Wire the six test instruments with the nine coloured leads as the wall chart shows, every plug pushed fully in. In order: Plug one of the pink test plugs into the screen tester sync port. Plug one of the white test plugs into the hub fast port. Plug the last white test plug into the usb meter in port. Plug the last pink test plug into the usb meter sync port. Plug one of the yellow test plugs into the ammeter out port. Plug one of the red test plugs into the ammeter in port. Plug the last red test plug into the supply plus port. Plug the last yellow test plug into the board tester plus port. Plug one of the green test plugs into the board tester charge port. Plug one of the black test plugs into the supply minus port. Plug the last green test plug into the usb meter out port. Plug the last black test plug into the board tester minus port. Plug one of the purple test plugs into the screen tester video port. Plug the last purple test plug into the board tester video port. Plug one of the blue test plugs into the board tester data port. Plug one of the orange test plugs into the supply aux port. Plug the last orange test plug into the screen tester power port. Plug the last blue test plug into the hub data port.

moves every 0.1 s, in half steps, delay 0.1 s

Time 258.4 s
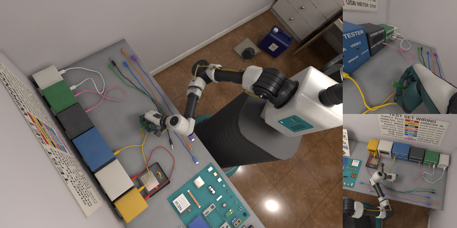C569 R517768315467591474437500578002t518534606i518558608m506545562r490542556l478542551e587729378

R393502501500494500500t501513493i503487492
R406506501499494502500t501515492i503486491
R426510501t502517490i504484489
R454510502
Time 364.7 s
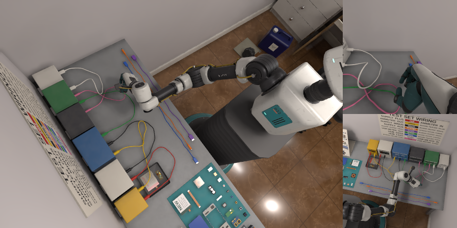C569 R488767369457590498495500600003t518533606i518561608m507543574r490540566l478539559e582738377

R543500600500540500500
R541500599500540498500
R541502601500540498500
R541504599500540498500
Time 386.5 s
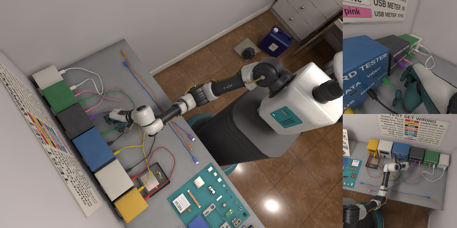C569 R485766309476591465417500556013t517527606i517567608m507544574r490540566l478539559e586739350

hold
hold
hold
R499500498
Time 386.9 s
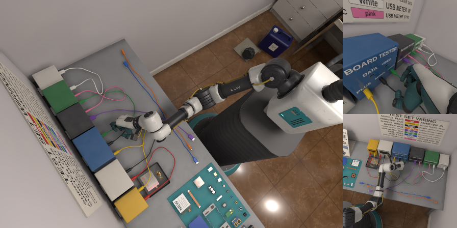C569 R489766303478591464416500554014t517527606i517567608m507544574r490540566l478539559e591739346

hold
hold
hold
hold
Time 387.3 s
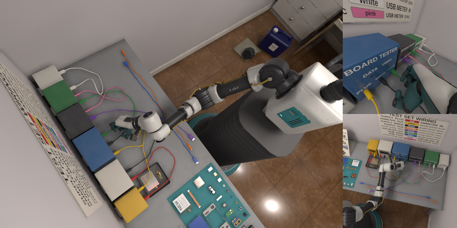C569 R490766303477591464416500554014t517527606i517567608m507544574r490540566l478539559e591739347

hold
hold
hold
R534496502500486500500
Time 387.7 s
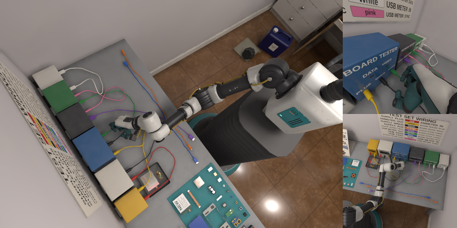C569 R489766303478591464416500554014t517527606i517567608m507544574r490540566l478539559e591739346

R565498506500470500500
R584498511500462500500
R586496509500460500500
R587498507500460500500
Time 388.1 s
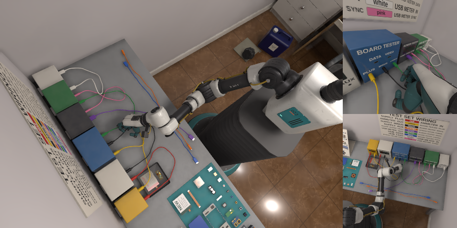C569 R501766304484591461407500537014t517527606i517567608m507544574r490540566l478539559e596742357

R585498505500460500500
R585500505498460500500
R585498507498460500500
R585498507500460500500
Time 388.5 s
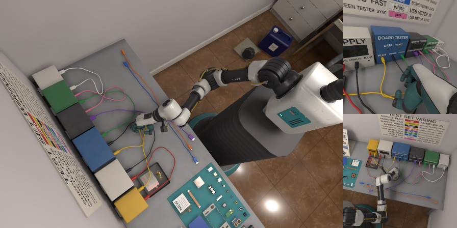C569 R518767306495591458401499511014t517527606i517567608m507544574r490540566l478539559e603742375

R585498507500460500500
R585500505500460498500
R583500504500460498500
R583500504500460498500
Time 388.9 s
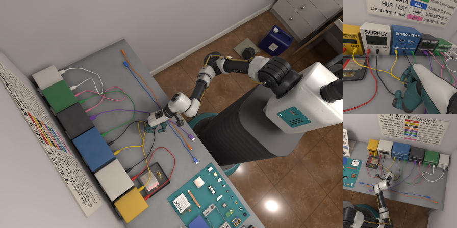C569 R535767307506591459401499484014t517527606i517567608m507544574r490540566l478539559e606735393

R583500504498460500500
R583500504498460500500
R585500505500460500500
R586502503500460498500
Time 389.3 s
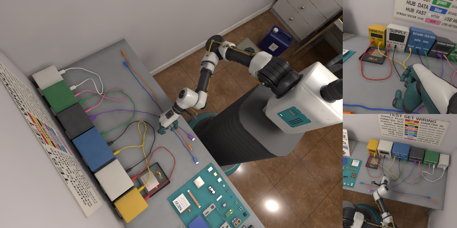C569 R552768309517591462409499458014t517527606i517567608m507544574r490540566l478539559e605721408

R586508503500460498500
R582520502500460498500
R578532501500462500500
R566536500498468500500
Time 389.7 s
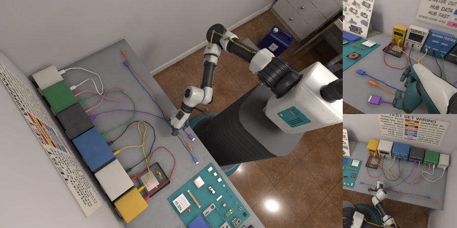C569 R569771310527591468424500435014t517527606i517567608m507544574r490540566l478539559e602709415

R549534500500476498500
R527522501500486498500
R511508499
hold
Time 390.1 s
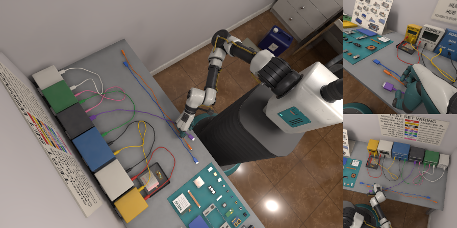C569 R578776311531591472434500425014t517527606i517567608m507544574r490540566l478539559e612717414

hold
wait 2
R500500494
hold
R499500496
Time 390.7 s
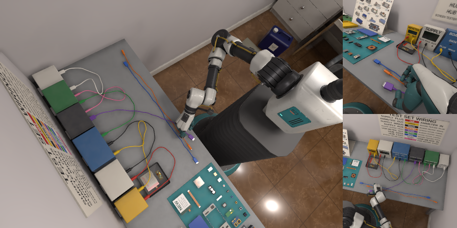C569 R578777311532591472434500425014t517527606i517567608m507544574r490540566l478539559e612718414

hold
hold
hold
R511504490
R521512483
